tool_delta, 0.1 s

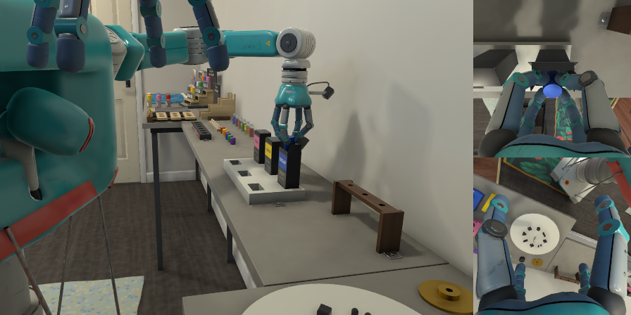R -85 -3 298, 0 100 0, 15 0 99, 126, tips 0 -73 123, 72 0 123, 0 72 123, -72 0 123. L 130 178 869, -1 100 -1, 85 0 -53, 19, tips 0 15 121, 14 0 121, 0 -18 122, -19 0 123. Base. Camera 321, 0 25 97, 100 -1 0

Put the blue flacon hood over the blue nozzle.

R500500500 L501500514500500500486t500496498i493500497m500508497r509500497 B500500500
